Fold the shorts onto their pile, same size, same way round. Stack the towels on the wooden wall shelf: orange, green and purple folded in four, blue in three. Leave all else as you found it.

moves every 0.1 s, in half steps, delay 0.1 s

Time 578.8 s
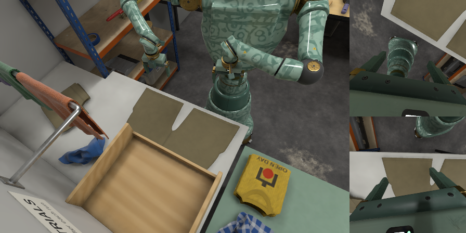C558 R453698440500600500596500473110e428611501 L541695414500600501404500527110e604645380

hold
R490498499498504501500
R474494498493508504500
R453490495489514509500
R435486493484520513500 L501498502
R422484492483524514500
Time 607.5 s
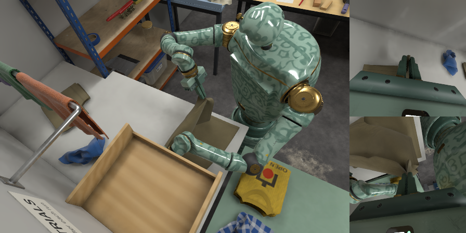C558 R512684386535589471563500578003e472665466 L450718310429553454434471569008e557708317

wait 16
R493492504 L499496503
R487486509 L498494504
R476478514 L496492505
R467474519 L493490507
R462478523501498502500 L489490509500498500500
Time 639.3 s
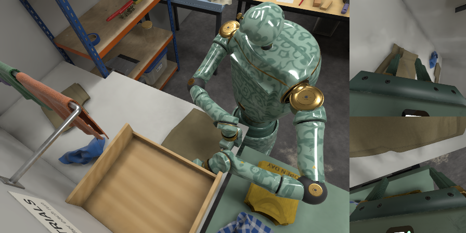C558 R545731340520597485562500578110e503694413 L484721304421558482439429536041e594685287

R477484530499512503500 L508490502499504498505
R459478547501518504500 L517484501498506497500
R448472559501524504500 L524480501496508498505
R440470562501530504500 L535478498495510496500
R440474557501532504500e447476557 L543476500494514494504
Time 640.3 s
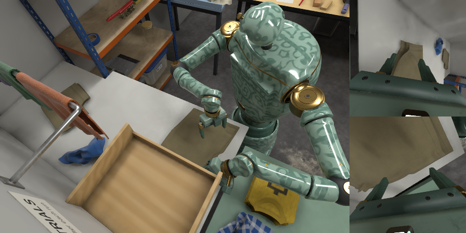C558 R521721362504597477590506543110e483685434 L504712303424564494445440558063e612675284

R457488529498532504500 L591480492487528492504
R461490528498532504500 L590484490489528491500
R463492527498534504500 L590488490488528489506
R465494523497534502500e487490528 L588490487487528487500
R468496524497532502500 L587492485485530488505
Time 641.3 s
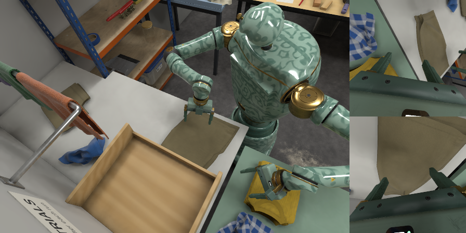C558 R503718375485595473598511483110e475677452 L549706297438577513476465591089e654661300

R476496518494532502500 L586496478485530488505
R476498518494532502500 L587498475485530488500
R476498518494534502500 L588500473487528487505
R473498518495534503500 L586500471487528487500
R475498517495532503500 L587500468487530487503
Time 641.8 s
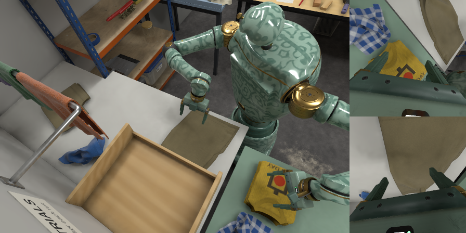C558 R496717379475593473588510454110e473674457 L571705290449584517498479598099e664659311

R475498517492530503500 L588502465487530487500e518502524
R474498515489530502500 L586506464487530487500
R474498515489528502500 L588508463485530488500
R474498515489528502500e498502518 L589512460485530488505
R476498514489528502500e498504516 L589514460487530487500
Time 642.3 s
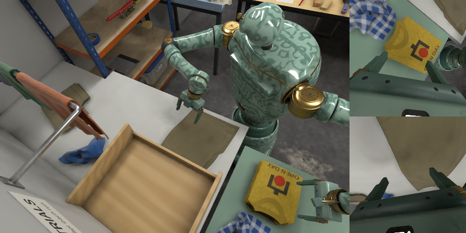C558 R489717383466590474572507431110e473671461 L594706281462591518523490597107e670659317

R476498514491528504500 L588516458487530487500
R476498514491526504500 L586518457485528488500
R478498514491526504500 L583520459485526488503e507514507
R483498511492520503500 L569516466489522491500
R487498506494514502500 L550512474493516493500
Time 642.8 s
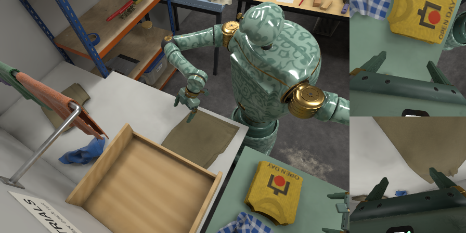C558 R483716387457587475553502415110e472671465 L615711271474595515546499589110e672661321

R493502504497508499500 L528508484496508493500
hold
hold
hold
L494510509
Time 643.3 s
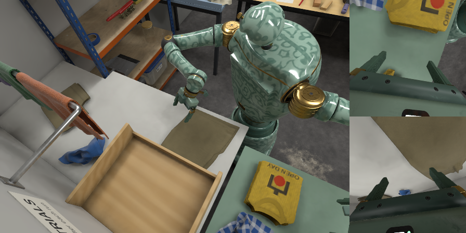C558 R481716387456586475549500413110e472671466 L620712268478597514551499586110e672662321

L486524519
L476540528498500501500
L470550534e507528510
L467558534
L465560531
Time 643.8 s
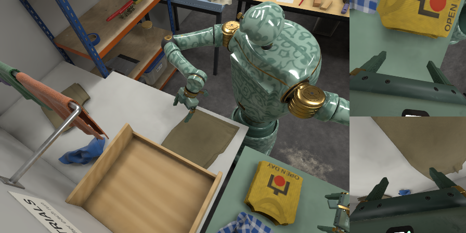C558 R482716387456586475549500413110e472671466 L614722274478597513551500586110e673665322

L463562527
L465560523
L472550519e493520490
L480536513
L490518507
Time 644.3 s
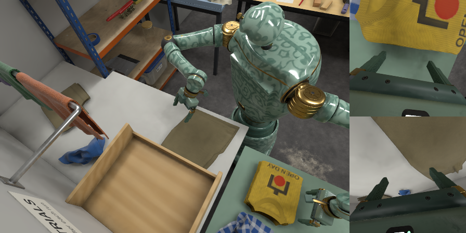C558 R482716387456586475549500413110e472671466 L606737280478597513551500586110e672670320

hold
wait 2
L498500501
L495500503
L492498506
L492498506
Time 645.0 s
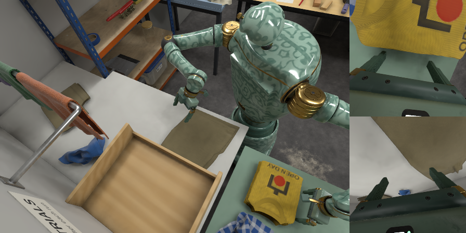C558 R482716387456586475549500413110e472671466 L604738281478597513551500586110e671671319

L490500507
L490500507
L490498507
L490498507
L490500507
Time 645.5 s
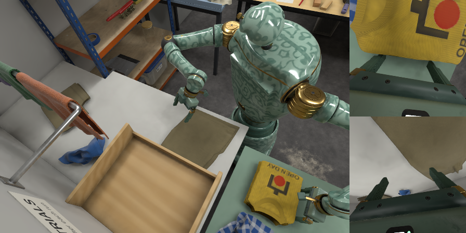C558 R482716387456586475549500413110e472671466 L602738282478597513551500586110e671671318

L490500507
L491500508500502500500
L490498507
L490498507
L490500507
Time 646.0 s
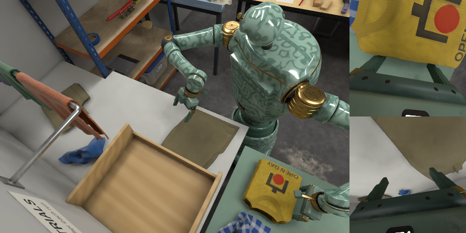C558 R482716387456586475549500413110e472671466 L599738284478597513551500586110e670670317

L490500507
L490500507
L490500507e499508498
L490500507
L490500507
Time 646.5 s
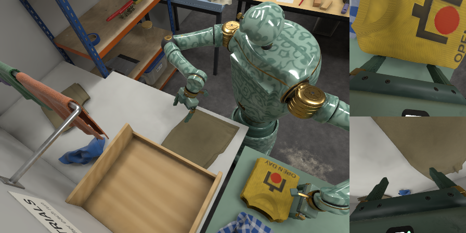C558 R482716387456586475549500413110e472671466 L597738286478597513551500586110e669670316

L490498507
L490498507
L490500507
L492500506
L492500506
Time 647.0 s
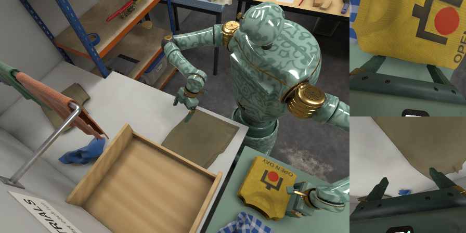C558 R482716387456586475549500413110e472671466 L594738288478597513551500586110e668671314

L490500507
L490500507
L490500507
L490500507
L490498507
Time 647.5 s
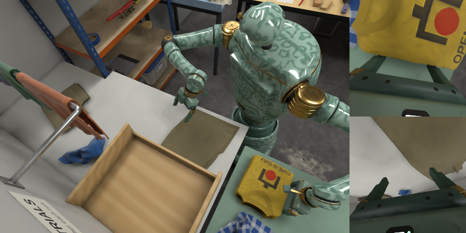C558 R482716387456586475549500413110e472671466 L591738289478597513551500586110e667670313

L492498506
L497500502498500501500
hold
L500500500
hold
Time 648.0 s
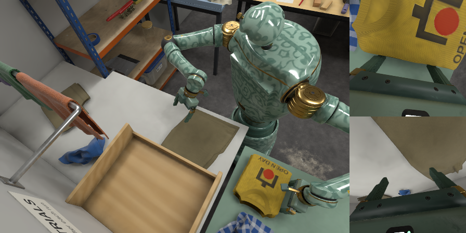C558 R482716387456586475549500413110e472671466 L590738290478597513551500586110e666670313

L505496497
L518486491
R500498500501498502500 L528472484
R498498501503496505500 L530450480498500501500e518498524
R493498500507490507494 L519432482495502503491e513498520
R484496498512482511500 L497422485490504507500
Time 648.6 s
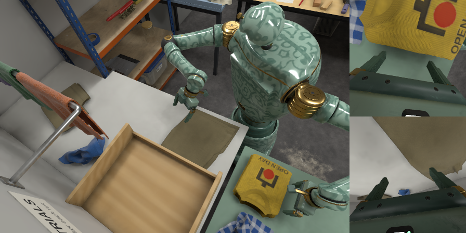C558 R481716387455586476551503414110e472670466 L595730286477597512551502586110e670669317

R475494495516478516496 L478420488487506506485
R468494495517476518500 L464426490486506507500
R467494493517476518495 L456440491487508509495
R468494495516476516500 L447460497483508511500e483510478
R469494494516476516496 L437476503482508512496
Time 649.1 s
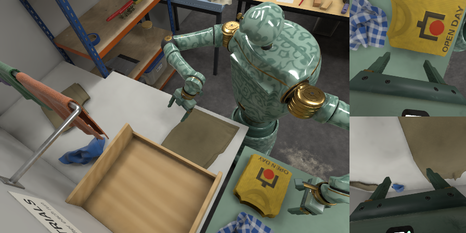C558 R475715386448583478564520426095e472670465 L589714283472596503555514582090e668667315

R472494495517476518500 L425484510480508513500
R475496495515476519497 L415488516482510512497
R475496495513478516500 L411488521483508511500
R476496497513480513497 L411490526483508511496
R479494497513482513500 L411490528483508511500e445502450
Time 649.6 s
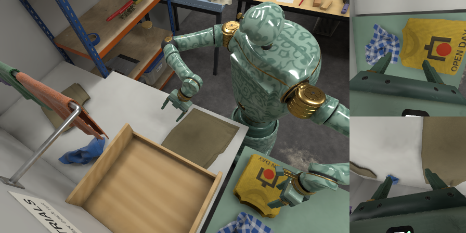C558 R467714384441577478574541447085e472672465 L567709287461591489559534573079e658667303

R482496495512482514497 L411492528486508512497
R482496495511482512500 L414492529486506512500
R482496495511482512497 L413494532487506509500
R482494498511484512500 L414494533487506509500
R483496497511484512496 L413494532487506509494
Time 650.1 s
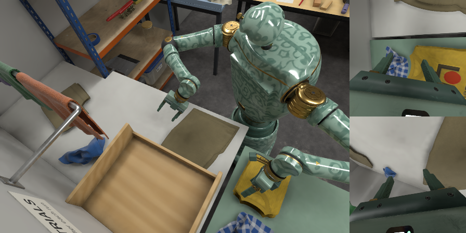C558 R462713383436573476576554463079e472672465 L546707294453586481560547565076e643666293

R483496497511482512500 L414494533485506510500
R482496495512482511497 L414494536485508510497
R481496496513482513500 L415496538485508510500
R482494495512482514497 L416496537485506510500
R482494495512482514500 L417496538485506510500
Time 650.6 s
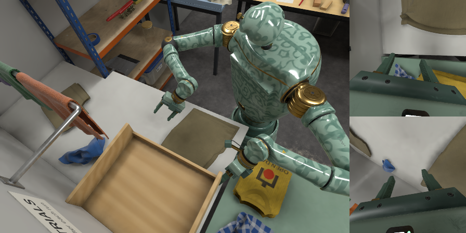C558 R457712382432569474574565481072e472672466 L523706303445579474559559555067e618665284

R482494495511482512497 L417498541487508509496e402498498
R481496496511482512500 L417500541487508509500e402498505
R481496496512482514497 L419500540487506509500e404502511
R481496496513482513500 L419504540487506509500e406508517
R482494495512482511497 L419506540487506509495
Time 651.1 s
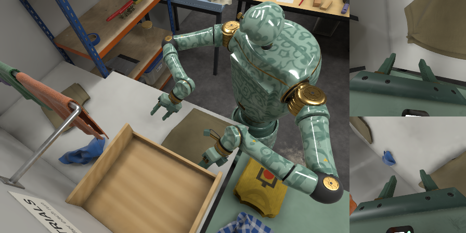C558 R452711381429564470567575500063e472672468 L501706313437571468557570543063e591666285

R482494495511482512500 L420508542487506509500
R482494495511482512497 L420508542488506511500
R484496494512482514500 L421510541487506509500
R485496496511484512500 L427510539487506509497
R489496498508488509500 L443510533490506507500
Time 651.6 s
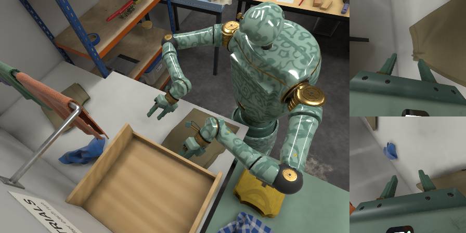C558 R447710379427559465556580519057e472672470 L480709324430562464553579532058e569669293

R493496500506492506500 L464506522493504504500
R497498499502496503500 L484502508
R500498500500498500497
R502500499500500500497
hold
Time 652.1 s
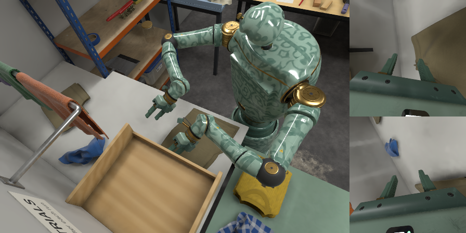C558 R445710379427558463551582526054e472671471 L471710329427557462551582526055e561672298

hold
R501498502
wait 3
B499500501
B496497503
B491492508
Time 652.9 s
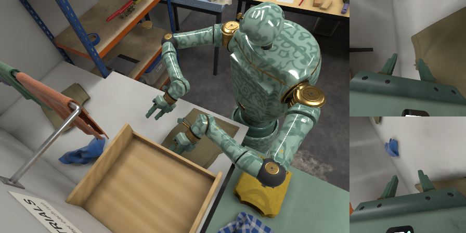C558 R445710379427557463551582526054e472671471 L471711329427558462551582526055e561672298

B485487513
L502496503 B480483519
B475479523
B470474527
B466470531
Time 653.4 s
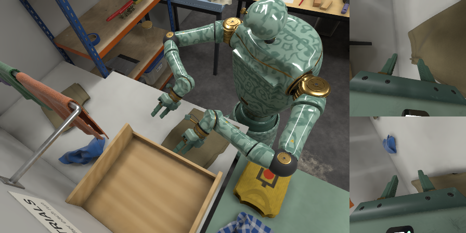C558 R453710381429557459549582530054e474671474 L482711333430558458550582529055e572672306

B462467535
B459464537
B456462540
B454460542
B453459543
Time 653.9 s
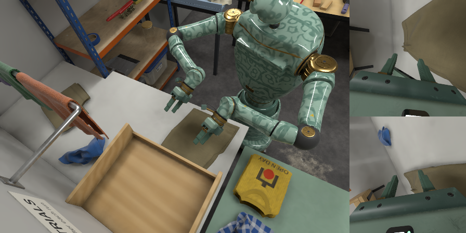C558 R472710389436557449544582537054e479671485 L508710346437558448545582536055e602672334

B453458544
B452457544
B452457544
B453459543
B456461541
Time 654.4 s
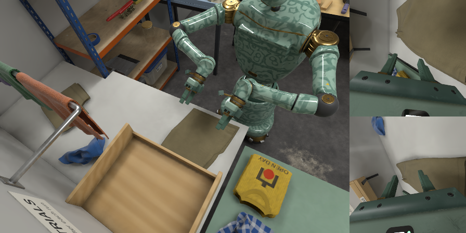C558 R489710400444557440539582542054e482671494 L530710362445557439539582542055e623672361

B458463538
B461466536
B464469533
B468472529
B472476525
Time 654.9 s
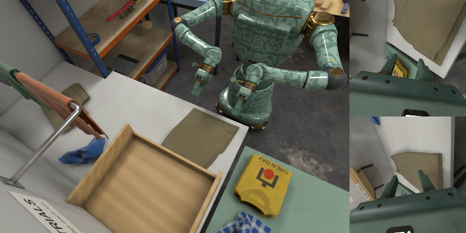C558 R503710411453557433533582547054e483671504 L549710379453557433533582547055e642672391

B477481521
B482485516
B488490511
B493494506
hold
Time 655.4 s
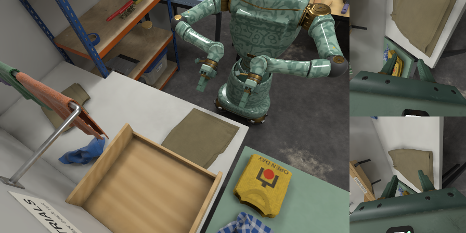C558 R509710417457557430530582549054e484671509 L557710388458557430530582549055e650672408

hold
hold
R493502486 L492502488
R484508470 L481506475
R474518450 L468518456
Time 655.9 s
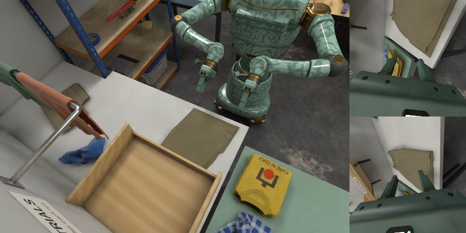C558 R508710415457557430530582549054e484671509 L556711387458557430530582549055e650672409

R467524440 L461526445
R465532437498498501500 L460534440
R468538437 L462540443
R468548442 L464548447
R470552448499498498500e526520471 L467552450
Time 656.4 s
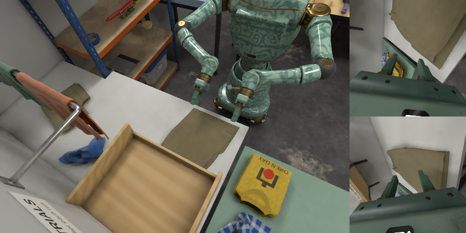C558 R499721398457558430529582549054e490677501 L545721371458558430530582549055e639677411

R474560455e528524474 L473560456500498500500e458524513
R477560462498498501500e529528476 L478564464e462526516
R485556474 L485556474e471526514
R492542484 L492544484e483522511
R498524494 L498522494
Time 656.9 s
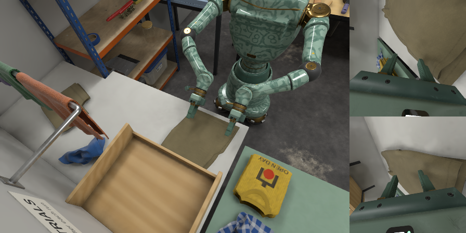C558 R494734389458558430529582550054e496682496 L539734362459558430530582550055e631683414

R499506498 L500506500
hold
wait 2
R501500502 L501500502
R501502502 L501502502
R501504502 L501504502
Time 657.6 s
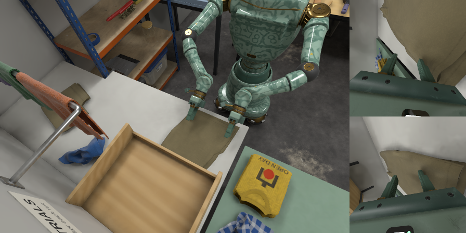C558 R494736389458557430529582549054e497684495 L539736362459558430530582549055e630684415

R501504502 L498506501
R501504502 L499506503
R501506502 L501504502498500501500
R501506502 L503504501
R501504502 L500504500
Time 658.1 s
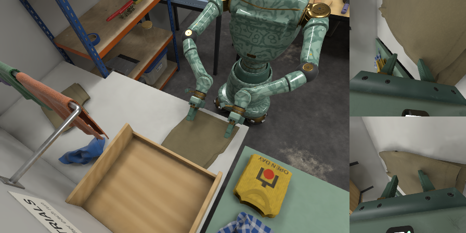C558 R494738389458557430529582549054e497685495 L539738362458557429529582549055e630686415

R501504502 L500506500
R501506502499500498500 L501506502
R501510502 L501506502
R501498502 L500498500
R500498500503500501503
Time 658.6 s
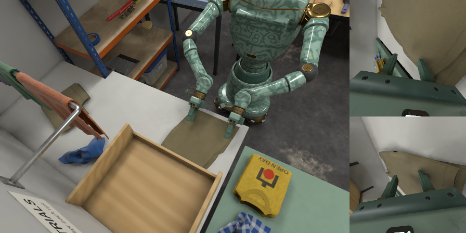C558 R494739389458557429529582548053e498686495 L539739362458557429529582549054e630686415

R500500500
R501500502500500500500
hold
hold
R503502505 L503500505
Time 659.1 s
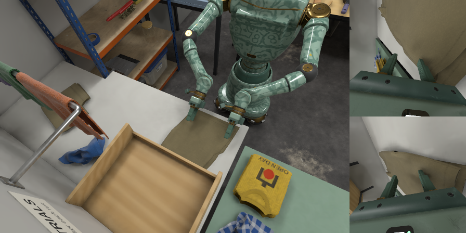C558 R494738389458557429529582549055e497686495 L539739362458557429529582549054e630686415

R506502508 L506502508
R509502513 L509502513
R511502519 L511500519
R513502523 L512500521
R514502524 L513500523
